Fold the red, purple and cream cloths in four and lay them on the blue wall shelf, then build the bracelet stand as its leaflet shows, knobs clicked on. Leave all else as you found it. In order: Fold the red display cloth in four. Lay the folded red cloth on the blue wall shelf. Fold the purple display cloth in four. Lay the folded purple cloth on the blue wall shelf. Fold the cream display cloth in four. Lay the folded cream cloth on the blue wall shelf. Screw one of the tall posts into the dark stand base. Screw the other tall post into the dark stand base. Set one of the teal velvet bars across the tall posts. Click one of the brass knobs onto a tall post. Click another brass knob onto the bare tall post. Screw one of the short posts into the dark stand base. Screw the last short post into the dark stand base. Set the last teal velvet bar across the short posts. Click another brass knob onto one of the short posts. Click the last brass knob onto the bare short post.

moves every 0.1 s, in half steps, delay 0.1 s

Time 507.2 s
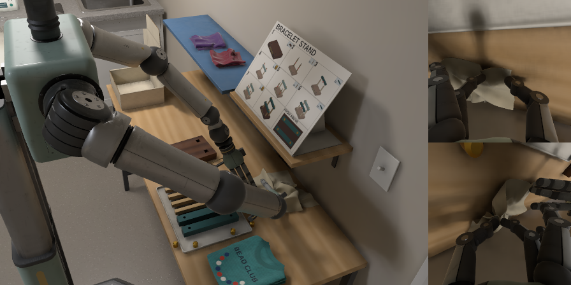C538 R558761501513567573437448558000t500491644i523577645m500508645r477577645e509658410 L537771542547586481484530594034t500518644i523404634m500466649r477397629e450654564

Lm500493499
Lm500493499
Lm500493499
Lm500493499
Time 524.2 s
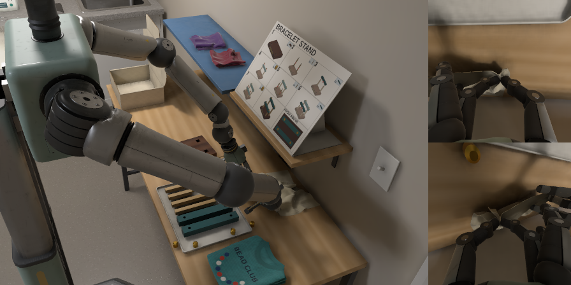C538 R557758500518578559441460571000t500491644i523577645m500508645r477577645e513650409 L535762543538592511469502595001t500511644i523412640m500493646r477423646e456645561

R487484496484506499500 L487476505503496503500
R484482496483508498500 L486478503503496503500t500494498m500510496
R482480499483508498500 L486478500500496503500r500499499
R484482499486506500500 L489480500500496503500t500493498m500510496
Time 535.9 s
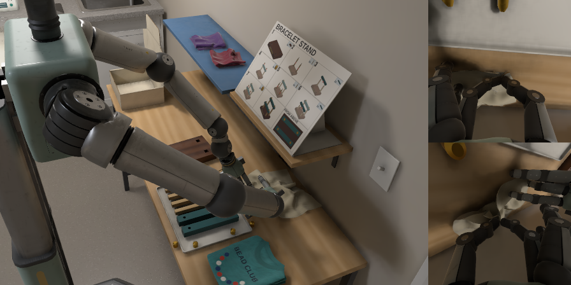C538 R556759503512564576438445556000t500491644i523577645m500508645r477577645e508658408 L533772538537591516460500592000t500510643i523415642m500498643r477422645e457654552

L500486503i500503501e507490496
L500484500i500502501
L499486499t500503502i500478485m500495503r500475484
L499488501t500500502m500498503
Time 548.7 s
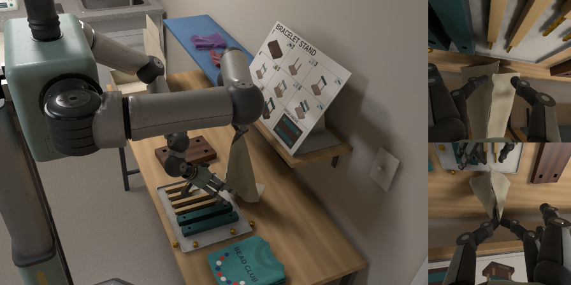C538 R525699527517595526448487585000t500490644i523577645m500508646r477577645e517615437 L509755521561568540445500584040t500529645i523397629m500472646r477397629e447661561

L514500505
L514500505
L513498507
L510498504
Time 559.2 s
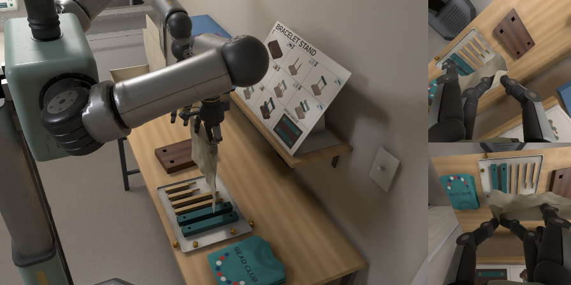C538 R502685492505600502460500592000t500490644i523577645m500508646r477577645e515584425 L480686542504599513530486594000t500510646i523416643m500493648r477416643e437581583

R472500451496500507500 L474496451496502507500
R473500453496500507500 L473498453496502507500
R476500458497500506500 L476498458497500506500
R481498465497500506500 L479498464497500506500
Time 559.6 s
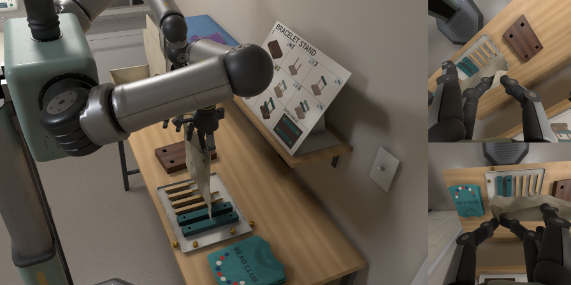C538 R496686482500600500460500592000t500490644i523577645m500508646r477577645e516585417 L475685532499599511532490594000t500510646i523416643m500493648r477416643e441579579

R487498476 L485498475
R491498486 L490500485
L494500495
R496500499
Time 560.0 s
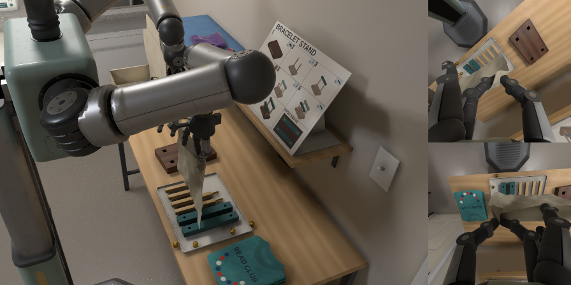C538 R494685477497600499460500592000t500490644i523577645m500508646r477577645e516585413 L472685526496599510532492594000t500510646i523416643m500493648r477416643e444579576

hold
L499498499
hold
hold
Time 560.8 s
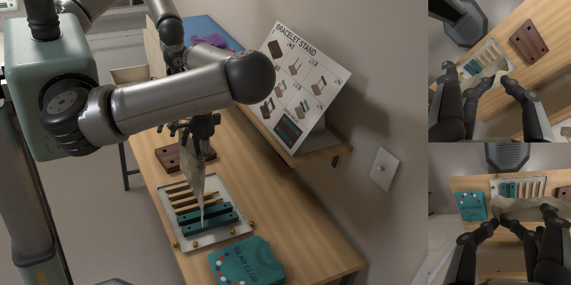C538 R493686476497600499460500592000t500490644i523577645m500508646r477577645e516585413 L472685526496599510532492594000t500510646i523416643m500493648r477416643e444579576

hold
hold
hold
hold
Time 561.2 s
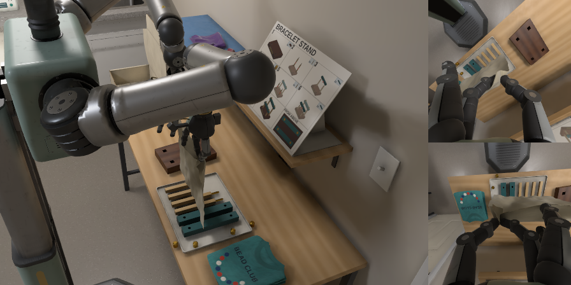C538 R493686477497600499460500592000t500490644i523577645m500508646r477577645e516585413 L472685526496599510532492594000t500510646i523416643m500493648r477416643e444579576

hold
hold
hold
hold
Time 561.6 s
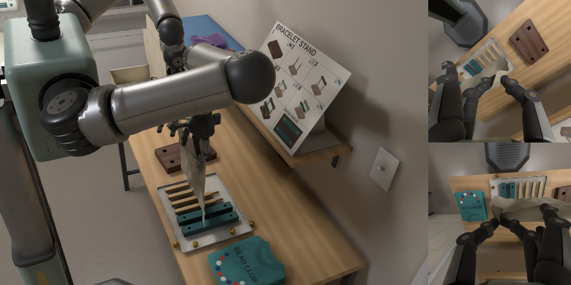C538 R493686477497600499460500592000t500490644i523577645m500508646r477577645e516585413 L472685526496599510532492594000t500510646i523416643m500493648r477416643e444579576

hold
hold
hold
hold
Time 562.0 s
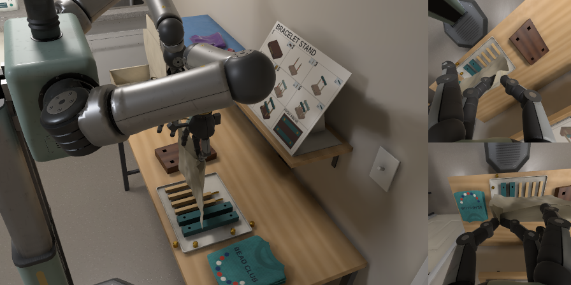C538 R493686477497600499460500592000t500490644i523577645m500508646r477577645e516585413 L472685526496599510532492594000t500510646i523416643m500493648r477416643e444579576

hold
hold
hold
hold
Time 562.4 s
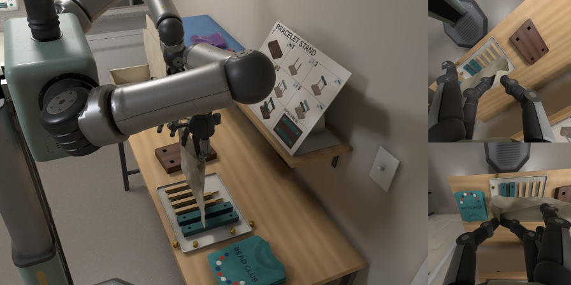C538 R493686477497600499460500592000t500490644i523577645m500508646r477577645e516585413 L472685526496599510532492594000t500510646i523416643m500493648r477416643e444579576

hold
hold
hold
hold
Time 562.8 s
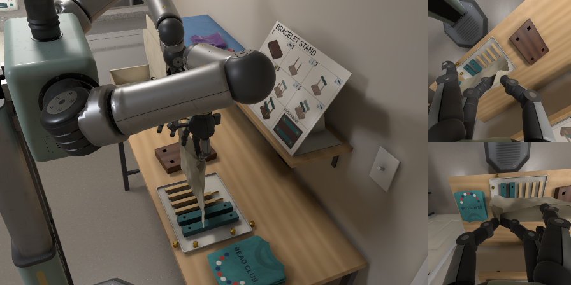C538 R493686477497600499460500592000t500490644i523577645m500508646r477577645e516585413 L472685526496599510532492594000t500510646i523416643m500493648r477416643e444579576

hold
hold
hold
B500501500
B500505500
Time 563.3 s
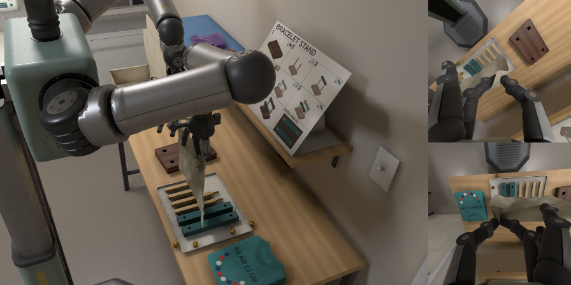C538 R493686477497600499460500592000t500490644i523577645m500508646r477577645e516585413 L472685526496599510532492594000t500510646i523416643m500493648r477416643e444579576

B500512500
B499520500
B499528500
B499535500
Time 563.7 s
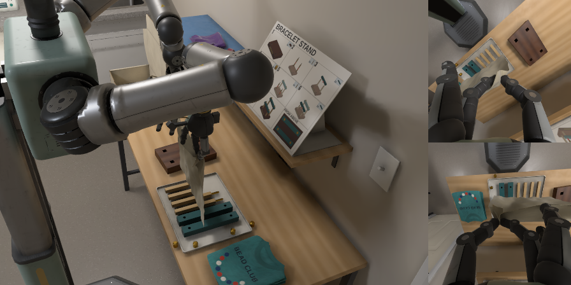C538 R492686480497600499460500592000t500490644i523577645m500508646r477577645e514585417 L471685529496599510532492594000t500510646i523416643m500493648r477416643e442579580

B499541500
B498546500
B498551500
B498555500
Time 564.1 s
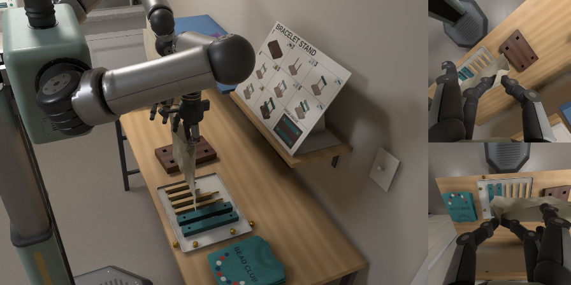C538 R484686496497600499460500592000t500490644i523577645m500508646r477577645e507585433 L463685546496599510532492594000t500510646i523416643m500493648r477415643e435579596

B498560500
B498563500
B497566501
B497568501
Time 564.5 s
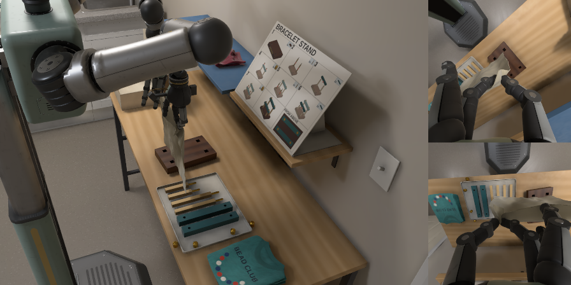C538 R473686519497600499460500592000t500490644i523577645m500508646r477577645e496585456 L452685569496599510532492594000t500510646i523415643m500493648r477415643e424579619

B498569500
B498570500
B497569500
B497567500
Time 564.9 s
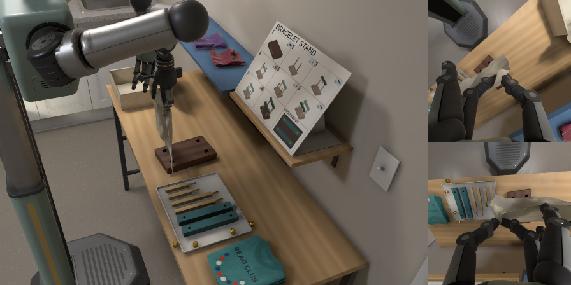C538 R460685547497600499460500592000t500490644i523577645m500508646r477577645e483585483 L439685596496599510532492594000t500510646i523415643m500493648r477415643e411579646

B498564500
B498563500
B498558500
B498554500
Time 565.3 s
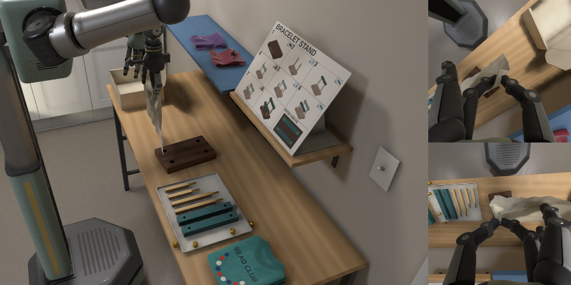C538 R448685573497600499460500592000t500490644i523577645m500508646r477577645e471585509 L426685622496599509532492594000t500510646i523415643m500493648r477415643e398579672

B499549500
L500498494501500501500 B499545500
B498538500
B498531500
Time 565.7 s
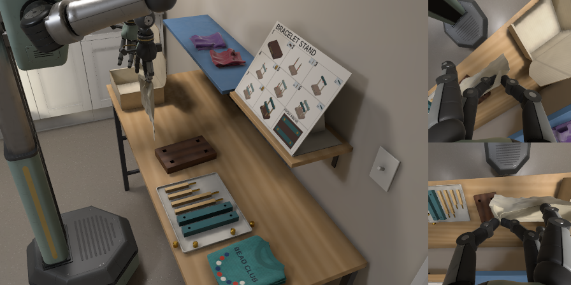C538 R438685593497600499460500592000t500490644i523577645m500508646r477577645e461585529 L417685642496599510532492594000t500510646i523415643m500493648r477415643e389579691

B499525500
B500518500
B500510500
hold
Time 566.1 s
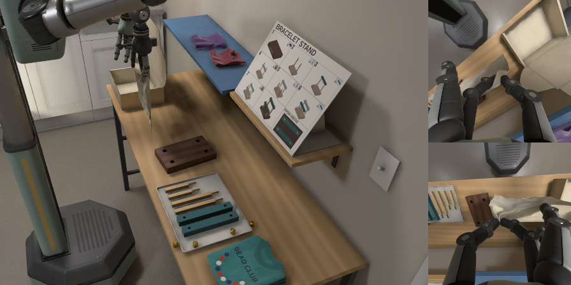C538 R433685603498600499460500592000t500490644i523577645m500508646r477577645e456585539 L412685653496599510532492594000t500510646i523415643m500493648r477415643e385579701

hold
hold
hold
hold
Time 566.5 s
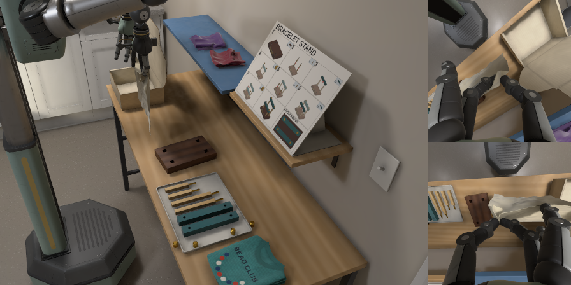C538 R433686603497600499460500592000t500490644i523577645m500508646r477577645e456585540 L412685653496599510532492594000t500510646i523415643m500493648r477415643e384579702

hold
hold
hold
hold
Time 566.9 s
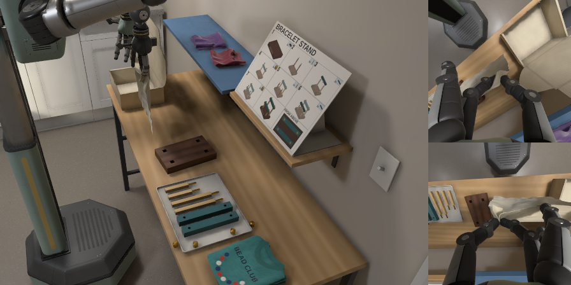C538 R433686604497600499460500592000t500490644i523577645m500508646r477577645e456585540 L412685653496599510532492594000t500510646i523415643m500493648r477415643e384579702

hold
hold
hold
hold
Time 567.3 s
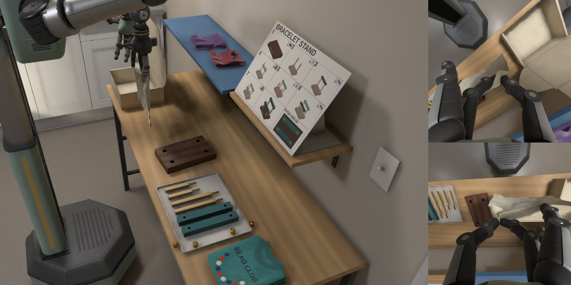C538 R433686603497600499460500592000t500490644i523577645m500508646r477577645e456585540 L412685653496599510532492594000t500510646i523415643m500493648r477415643e384579702

hold
hold
hold
R493498496 L493498496
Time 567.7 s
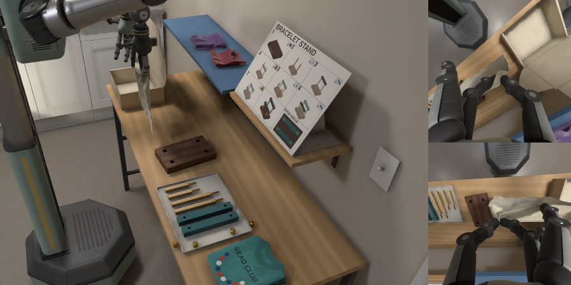C538 R433686603497600499460500592000t500490644i523577645m500508646r477577645e456585540 L412685653496599510532492594000t500510646i523415643m500493648r477415643e384579702

R487498493499500501500e496490504 L486498495499498501500
R476500488499500504500e492478503 L474500489499498504500
R464502486497500506500e494484503 L463502487497496506500
R453504480496500507500e500500503 L451504482497494509500
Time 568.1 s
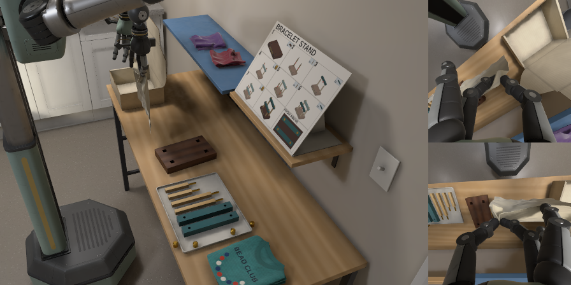C538 R431686602496600498460500592000t500490644i523577645m500508646r477577645e455583540 L409686652494599509531493595000t500510646i523415643m500492648r477415643e384580703

R446508476496500510500e504508498 L444508478495494511500
R448512476496500510500 L446512476495494511500
R453514477496502510500 L451514479495494511500
R458516480495502511500 L457516481496494513500
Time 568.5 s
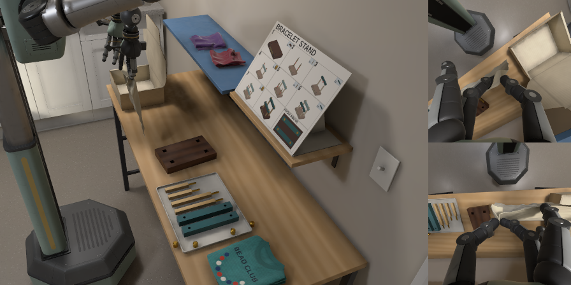C538 R420687598490599495460500591000t500490644i523577645m500508646r477577645e455584540 L398687648487599506527498596000t500510646i523415643m500492648r477415643e384582703

R464518483496500510500 L461518486496492513500
R468520487496500510500 L467520488496494510500
R473522488496500507500 L474522489496494507500
R477530489497500506500e509538508 L477530489499494504500
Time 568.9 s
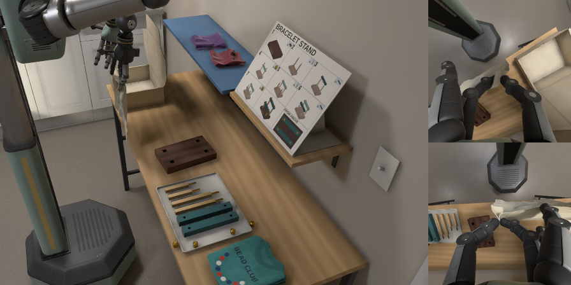C538 R412691594482598492460500592000t500490644i523577645m500508646r477577645e457588541 L390691644478598502523503597000t500510646i523415643m500492648r477415643e386587704

R478540491e510544510 L478540491500494503500
R481548491500500503500 L481548491500494503500
R483554492 L483554492500494503500
R487556493497500503500 L486556495500494503500e515540495
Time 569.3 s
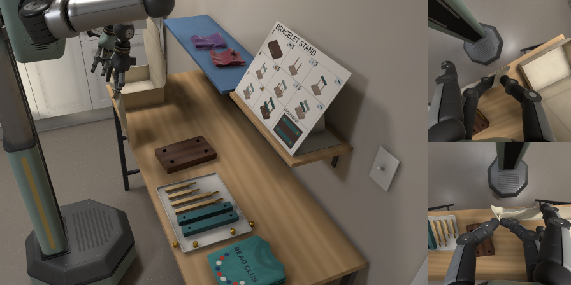C538 R408700592479597491460500592000t500490644i523577645m500508646r477577645e459597543 L386700642475597500518504598000t500510646i523415643m500492648r477415643e389594704

R489558495 L487558496500494503500
R491556497500500503500 L490558496500496503500
R494554497 L493556496500496500500
R497554497 L497552497
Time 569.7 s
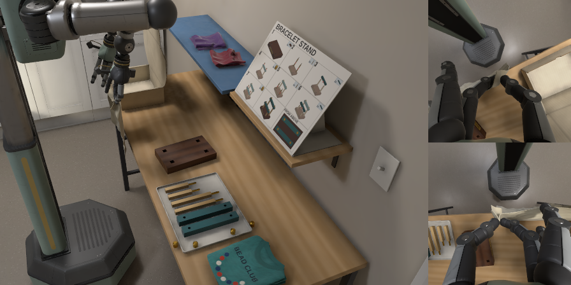C538 R406713591477597490460500592000t500490644i523577645m500508646r477577645e460607546 L384713642472596500514505599000t500510646i523415643m500492648r477415643e393604702

R499552499 L499552499501496499500
R500552500501498499500e498534514 L500552500
R500554500501498496500e498532514 L499554501503498497500
R499552501t500507497m500489495e498534511 L500552500501498496500
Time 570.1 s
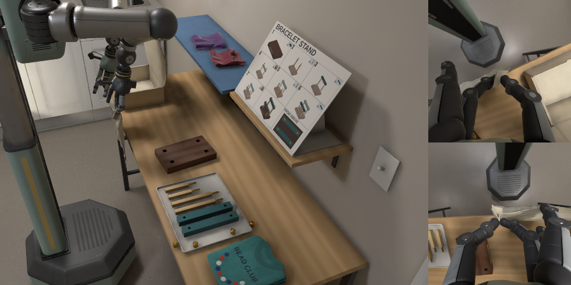C538 R406725591477597490460500592000t500490644i523577645m500508646r477577645e460616548 L384725641473596499511504599000t500510646i523415643m500492648r477415643e395613701

R500552500t500506497m500491496e496538507 L500552500501496496500e498548496
R501552501503500497500e495536506 L500552500e492556503
R501552501e495538506 L500552500501498499500e490552502
R501552501t500507497m500489495e493546499 L501552501503498497500
